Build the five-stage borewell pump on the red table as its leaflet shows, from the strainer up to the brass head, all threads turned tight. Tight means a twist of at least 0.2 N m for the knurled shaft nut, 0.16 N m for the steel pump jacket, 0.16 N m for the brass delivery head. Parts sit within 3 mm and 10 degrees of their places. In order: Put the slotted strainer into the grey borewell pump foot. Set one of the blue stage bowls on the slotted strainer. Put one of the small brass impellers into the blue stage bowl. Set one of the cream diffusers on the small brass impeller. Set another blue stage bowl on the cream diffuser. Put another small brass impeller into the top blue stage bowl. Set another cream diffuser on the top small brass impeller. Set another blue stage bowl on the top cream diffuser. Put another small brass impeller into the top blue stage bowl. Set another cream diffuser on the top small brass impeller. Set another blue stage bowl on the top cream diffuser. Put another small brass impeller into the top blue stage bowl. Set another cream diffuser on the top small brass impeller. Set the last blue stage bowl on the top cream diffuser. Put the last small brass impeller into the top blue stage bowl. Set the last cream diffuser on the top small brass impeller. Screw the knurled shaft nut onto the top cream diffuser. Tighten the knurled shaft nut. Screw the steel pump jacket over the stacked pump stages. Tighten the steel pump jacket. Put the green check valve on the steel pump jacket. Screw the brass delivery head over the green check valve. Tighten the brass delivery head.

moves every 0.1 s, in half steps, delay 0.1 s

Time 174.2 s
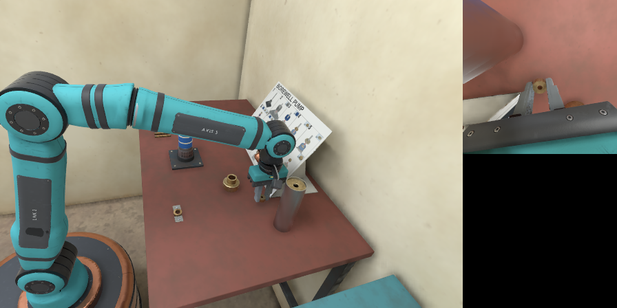C536 R539646395500600500406500467023

R398380580500470500500
R391384585500468500500
R388390590500466500500
R383394593502464500500
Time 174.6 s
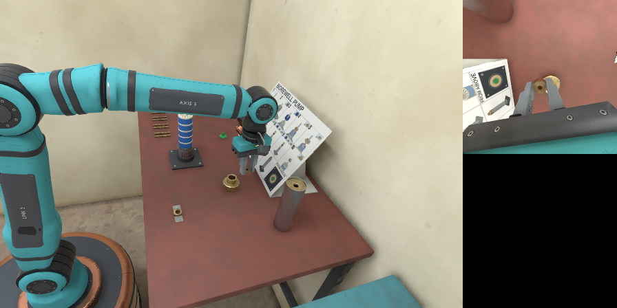C536 R526630405501600500411500454023

R381400597502462502500
R379406596502460502500
R378410598500460502500
R376412600500462502500
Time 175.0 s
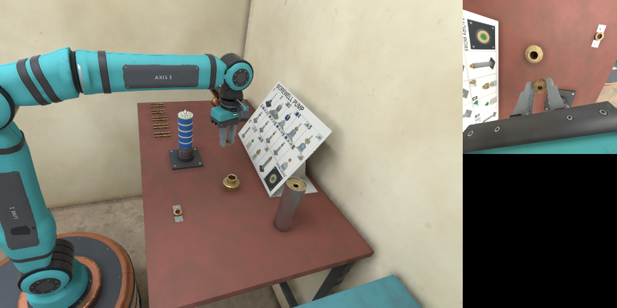C536 R508614420501600500422500438023

R373418601502466502500
R371424603502468500500
R371438603502470500500
R378452598502474500500
